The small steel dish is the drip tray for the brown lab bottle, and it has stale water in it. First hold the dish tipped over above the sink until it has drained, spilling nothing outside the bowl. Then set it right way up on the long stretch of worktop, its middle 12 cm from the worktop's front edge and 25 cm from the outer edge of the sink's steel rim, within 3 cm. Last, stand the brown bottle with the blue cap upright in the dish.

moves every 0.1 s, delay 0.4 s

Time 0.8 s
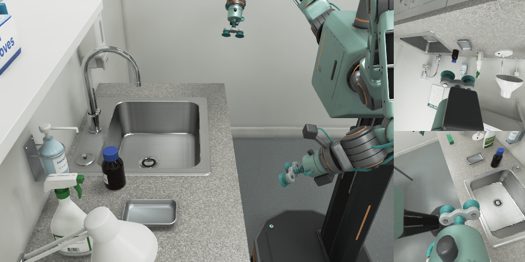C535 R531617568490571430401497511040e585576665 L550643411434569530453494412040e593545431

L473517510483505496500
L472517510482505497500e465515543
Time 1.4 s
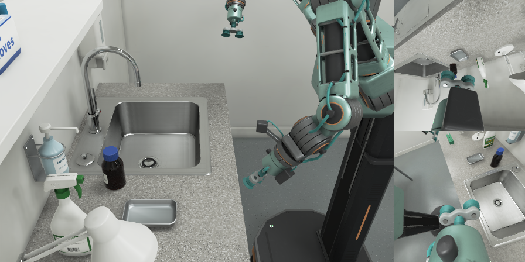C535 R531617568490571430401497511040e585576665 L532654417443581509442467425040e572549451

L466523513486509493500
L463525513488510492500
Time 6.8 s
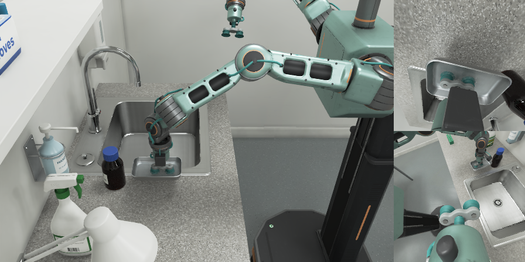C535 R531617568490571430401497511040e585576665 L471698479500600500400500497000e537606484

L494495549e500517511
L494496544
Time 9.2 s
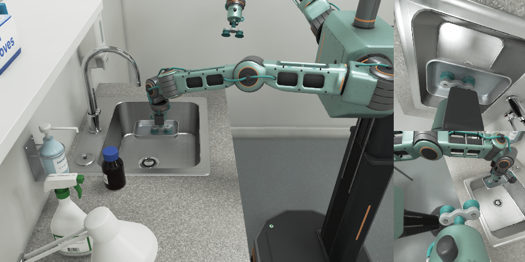C535 R531617568490571430401497511040e585576665 L467694525500600500400500497000e539621498

hold
hold
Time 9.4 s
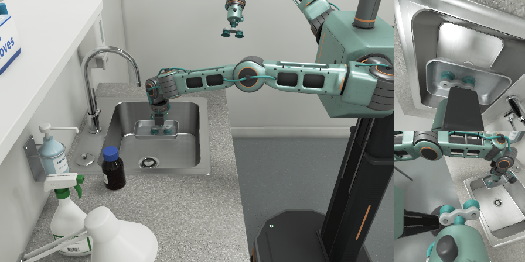C535 R531617568490571430401497511040e585576665 L466694525500600500400500497000e539621498

hold
hold
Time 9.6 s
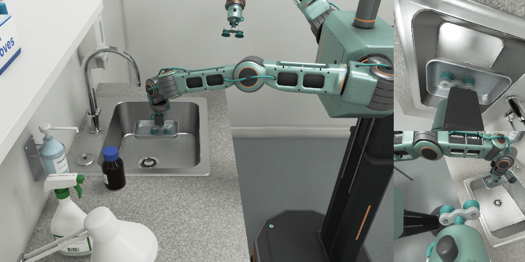C535 R531617568490571430401497511040e585576665 L467694525500600500400500497000e539621498

hold
hold
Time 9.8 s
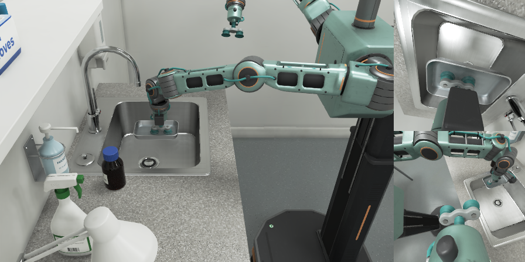C535 R531617568490571430401497511040e585576665 L467694525500600500400500497000e539621498

hold
hold
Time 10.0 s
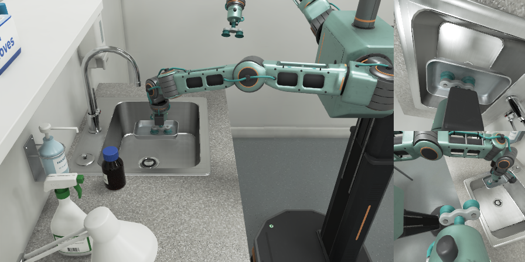C535 R531617568490571430401497511040e585576665 L467694525500600500400500497000e539621498

hold
hold
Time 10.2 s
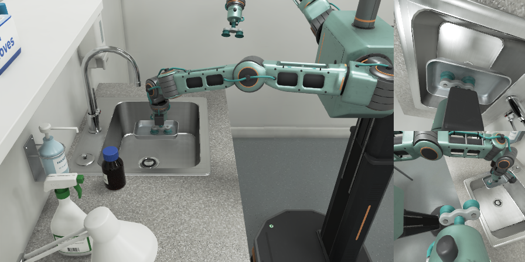C535 R531617568490571430401497511040e585576665 L467694525500600500400500497000e539621498

hold
hold
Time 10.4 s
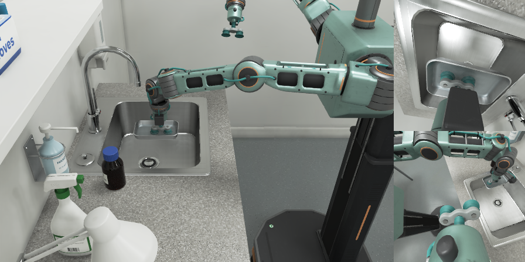C535 R531617568490571430401497511040e585576665 L467694525500600500400500497000e539621498

hold
hold
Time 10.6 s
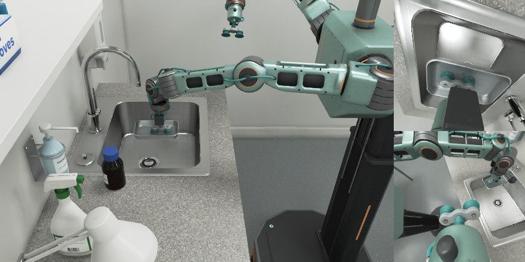C535 R531617568490571430401497511040e585576665 L467694525500600500400500497000e539621498

hold
hold
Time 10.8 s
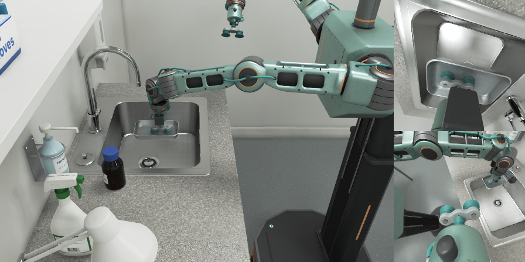C535 R531617568490571430401497511040e585576665 L467694525500600500400500497000e539621498

L496499501501500504500
L492499502503500509500
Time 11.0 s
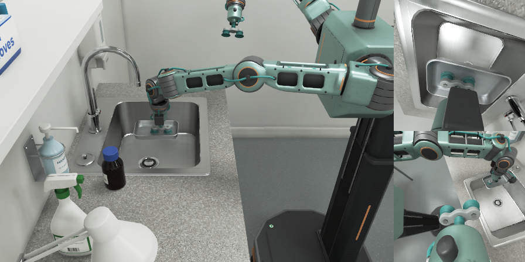C535 R531617568490571430401497511040e585576665 L467694525500600500400500497000e539621498

L489498503504500512500
L487497503505500514500
